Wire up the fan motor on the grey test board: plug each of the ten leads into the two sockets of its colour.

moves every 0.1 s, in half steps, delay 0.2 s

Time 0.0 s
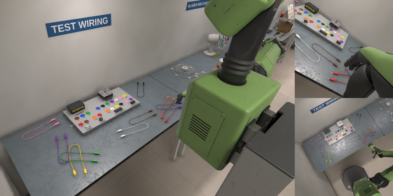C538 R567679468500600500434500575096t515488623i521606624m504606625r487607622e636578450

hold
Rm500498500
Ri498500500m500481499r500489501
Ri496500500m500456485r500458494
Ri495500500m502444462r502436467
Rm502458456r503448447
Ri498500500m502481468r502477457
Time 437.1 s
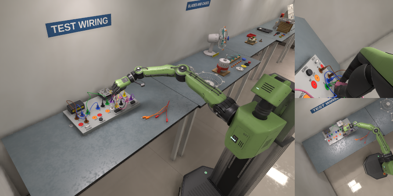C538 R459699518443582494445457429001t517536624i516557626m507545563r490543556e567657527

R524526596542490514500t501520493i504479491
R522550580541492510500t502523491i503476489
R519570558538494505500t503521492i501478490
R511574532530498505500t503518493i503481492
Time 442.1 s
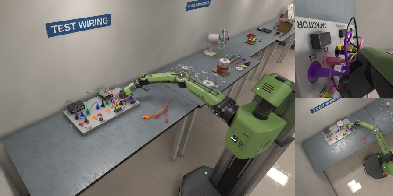C538 R467727550432566531454494412000t509537623i517556625m507545563r490543556e572672531

R499518506500506498500
R499518506500506498500
R499518506500506500500
R500520508500506500500
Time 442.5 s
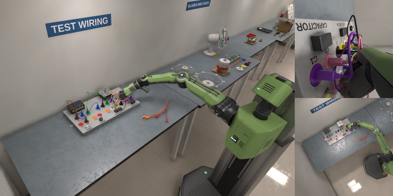C538 R467729550434567533450493414000t508538623i517557625m507545563r490543556e572672531

R500520510
R501520511
R504520509500500498500
R502520507
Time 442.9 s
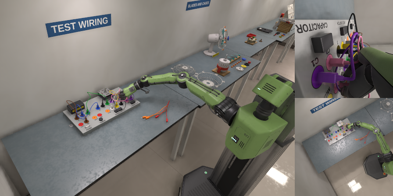C538 R467729550434567535447493416000t507538623i516557625m507545563r490543556e572673531

R500520506500500498500
hold
hold
R499510504t511523491i505475488m500500501r500500501
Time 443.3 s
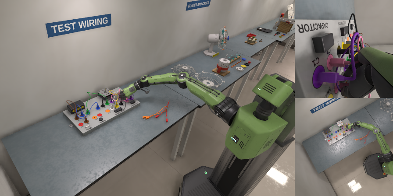C538 R467729550434567535448493415000t506538623i516557626m507545563r490543556e572673531

R495502503498498500500t510512496i502487494m500500502r500499504
R495502503t508498501i500500499m500499506r500497507
R497500503t507494501i499506500m500499510r500499506
R499490504502496499500t507495501i499507501r500499506
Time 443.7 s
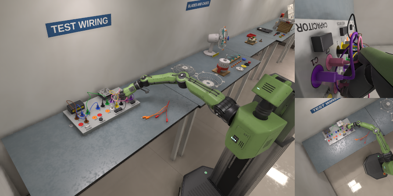C538 R467729550434567533449492415000t508536623i516556625m507545564r490542558e572673531

R498476501502492499500t505496501i499506501r500500504
R498466501502492500500t503495500i500502500m499500502
R500468502502492500500t500498500i500499500
R500482502502494500500t498500500m500500501r500500501
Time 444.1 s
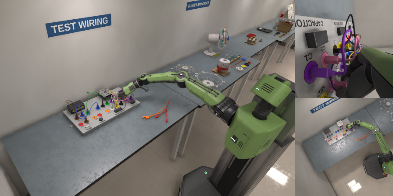C538 R466726550433567532452493413007t516531625i515564626m507544573r490540565e571671531

R500494500t498501500
Rt499506499i501495499
Rt500511497i502489497m500500497r500500497
hold
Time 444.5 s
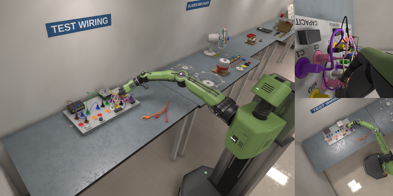C538 R466722550432567530455494411008t516530624i515562626m506544574r490540566e571670530

Rt500504499i500496499m500500497r500500497
Rt499496501i499504501m500500497r500500497
R502500500t500502500i500498500r500501498
R504498499500496500500t501512496i502489496m500500498r500501498
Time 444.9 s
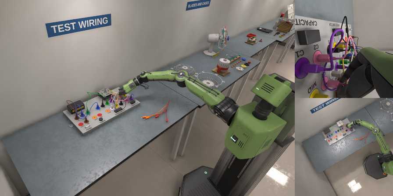C538 R466722550432567530455494411000t516537623i516556624m506544571r490540563e571669530

Rt502521492i503480491m500500497r500501498
R502498499500498500500t502516494i503485494m500500497r500500497
Rm500500497r500501497
Rt502517493i495487494m500500497
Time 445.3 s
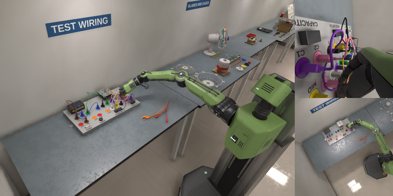C538 R466722550431566529456494410000t516539623i524553624m506544568r490542560e571670530

R501504502t504521491i499482491r500501498
R501504502t504518493i500484492m500501498r500501498
R500508502502502500500t505521492i501481491m500501498
R500512502500504500500t506523490i502479489
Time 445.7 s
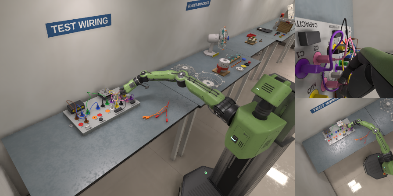C538 R467722550431567528457493410000t512539623i519553624m507544564r490543557e571670530

R501518502500504498500
R501520502500504498500t507524490
R501522502500504500500
R501524502
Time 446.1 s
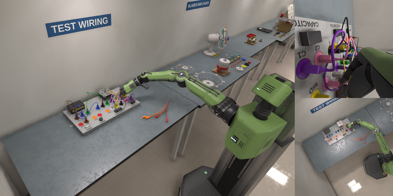C538 R467723550432566531455494411000t510539623i517553624m507545563r490543556e571670530

R501526504500504498500
R502526507
R502524507499504498500
R502524507499502498500
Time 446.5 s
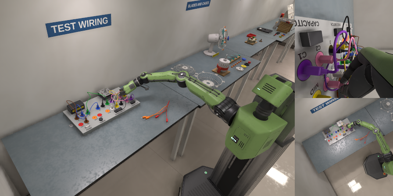C538 R466723550432566532453494412000t509540622i517553624m507545563r490543556e571670531

R503524505
hold
hold
R503522503
